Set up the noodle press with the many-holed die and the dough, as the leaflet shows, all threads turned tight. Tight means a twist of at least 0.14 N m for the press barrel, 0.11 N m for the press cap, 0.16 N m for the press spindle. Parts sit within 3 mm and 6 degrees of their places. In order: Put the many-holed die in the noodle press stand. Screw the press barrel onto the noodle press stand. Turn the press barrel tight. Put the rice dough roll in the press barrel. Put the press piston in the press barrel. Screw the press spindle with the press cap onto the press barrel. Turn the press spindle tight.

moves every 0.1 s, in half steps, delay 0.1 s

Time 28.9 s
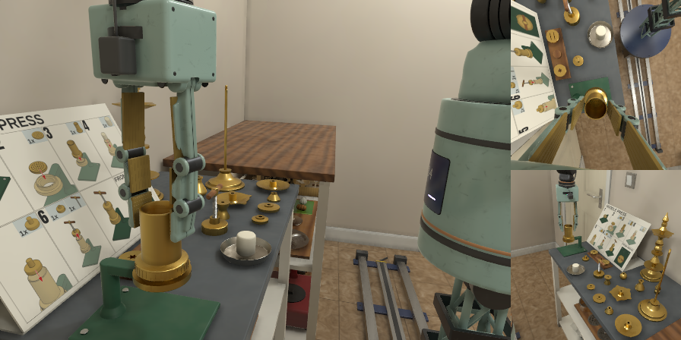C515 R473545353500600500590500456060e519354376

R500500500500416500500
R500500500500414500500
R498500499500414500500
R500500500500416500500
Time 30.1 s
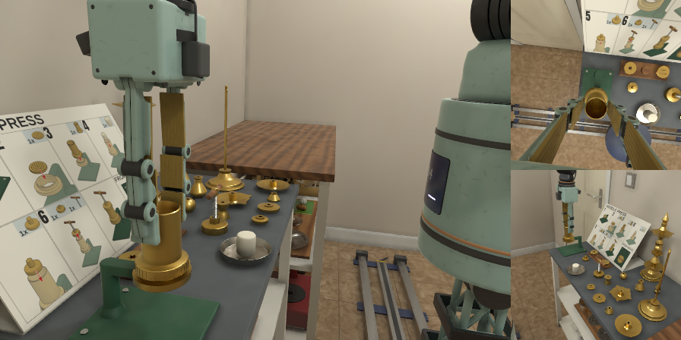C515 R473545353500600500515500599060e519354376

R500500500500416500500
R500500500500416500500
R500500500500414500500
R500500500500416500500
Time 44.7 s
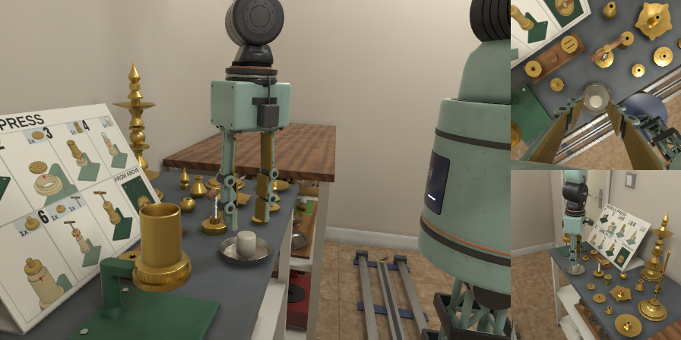C515 R499566406500600499579500561060e501363407

R498498499502500501500
hold
hold
hold
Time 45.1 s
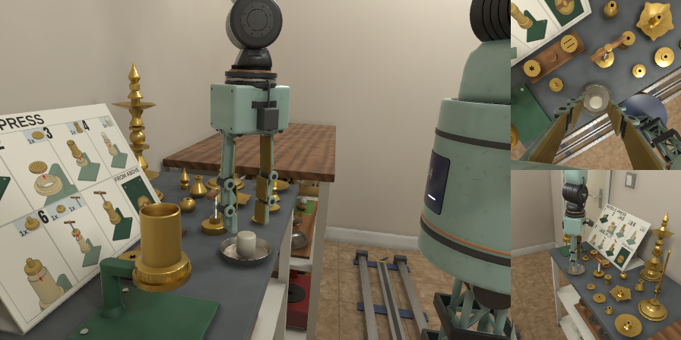C515 R499566406500600500579500562060e501363406

R501518498500500500488
R503534500
R503538500
R502526501
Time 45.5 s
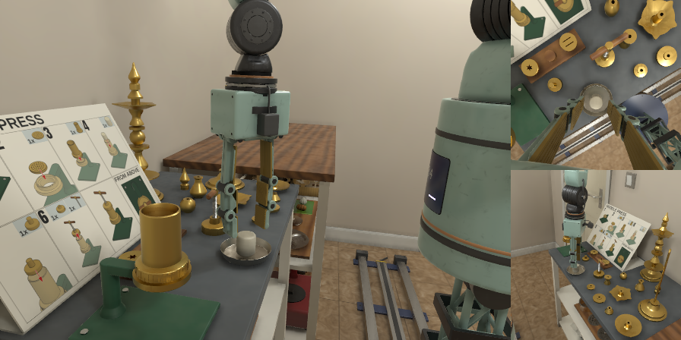C515 R499569406500600500579500562060e498367406

R500512500
hold
hold
hold
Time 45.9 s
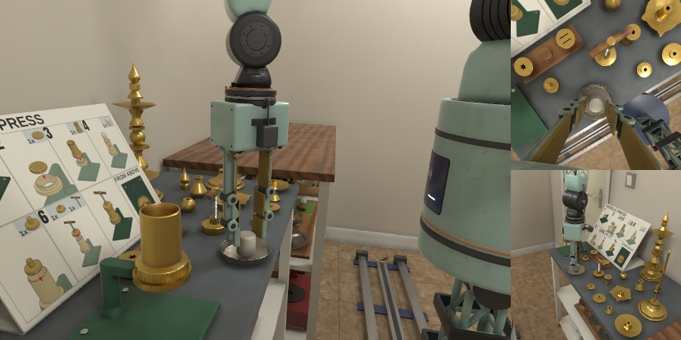C515 R499573406500600500579500561048e495370405

hold
hold
R500500500500500500484
hold
hold
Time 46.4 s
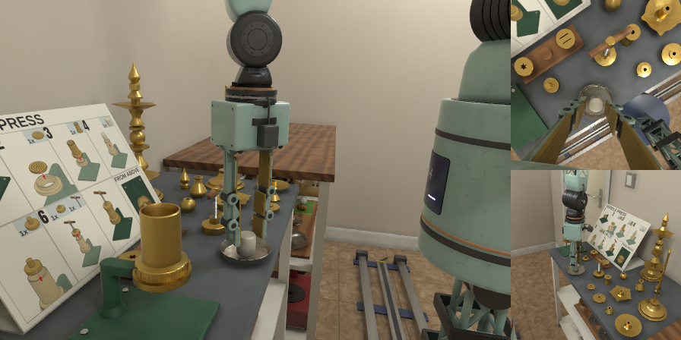C515 R499573406500600500579500562048e496370405

hold
hold
hold
hold
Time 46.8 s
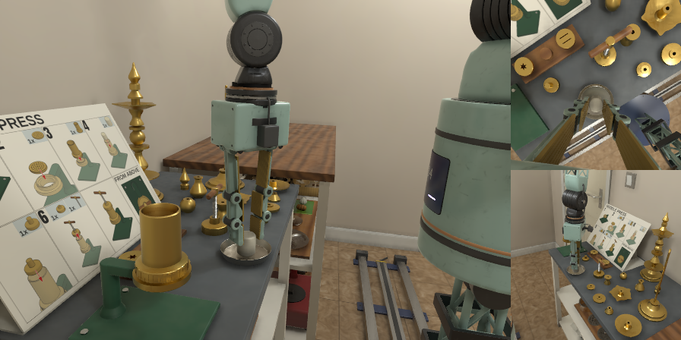C515 R499573406500600500579500562035e495370405

hold
R500476500500498500500
R498448496500494500500
R494414485500486500500
R485398471500476500500
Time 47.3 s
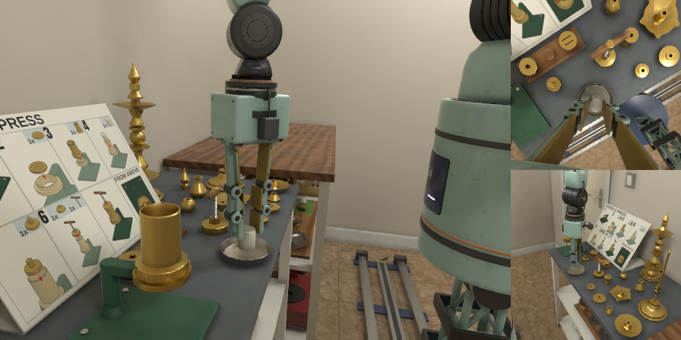C515 R499567405500600500578500563033e499365406

R476392452501468498500
R468396436501462498500
R459408419501456498500
R455418408498452499500
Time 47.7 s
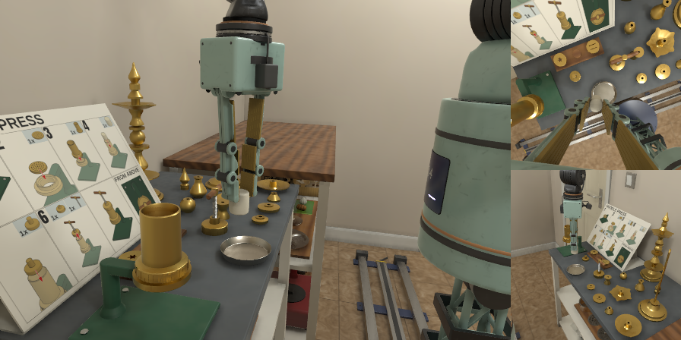C515 R495546397500600501563500578033e518346402

R451432400498452499500
R447442397498454499500
R447454392497456500500
R447464392497460500500
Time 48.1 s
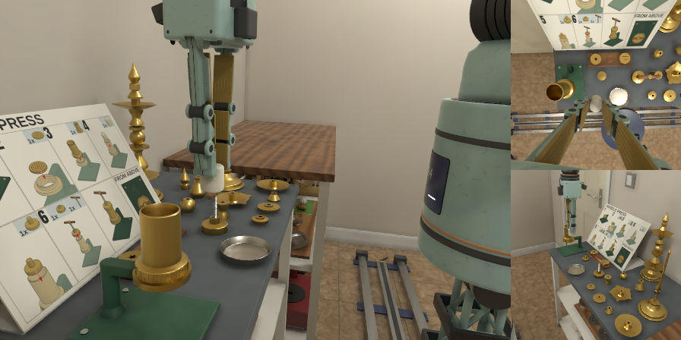C515 R485530377500600502533498594033e530338393

R453480404497466500500
R460494420496474502500
R474512448494484501500
R485518471494492501500
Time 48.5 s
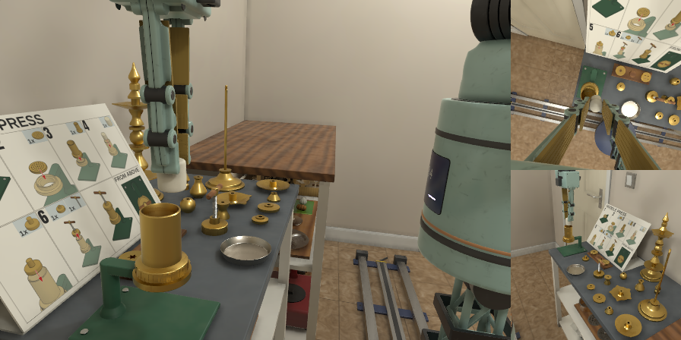C515 R475525357501600502509498600033e531341383

R494516488496496502500
hold
hold
hold
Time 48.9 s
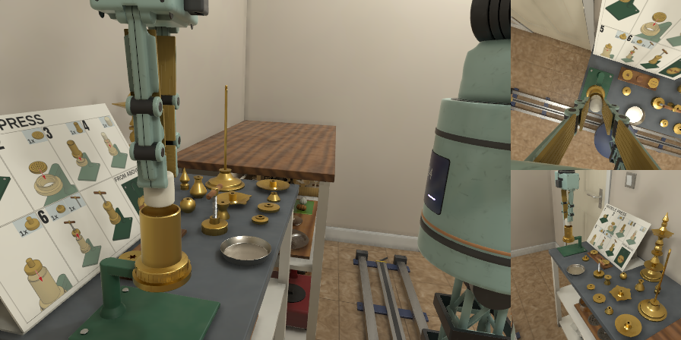C515 R473528353501600501504499600033e529344381

R498514499
R498528499
R498536499
R500534500
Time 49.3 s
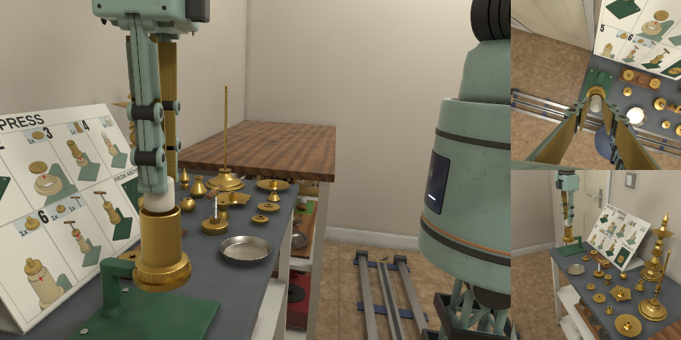C515 R473531353500600500504500600033e527345380

R502528501
R500522500
R500510500
hold
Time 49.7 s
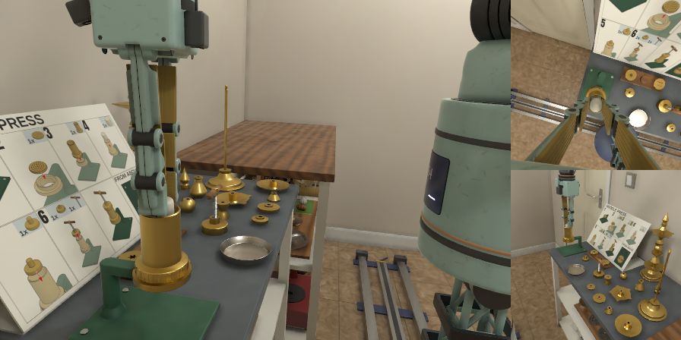C515 R473537353500600500505500600033e523349378

hold
hold
R500500500500500500511
hold
hold
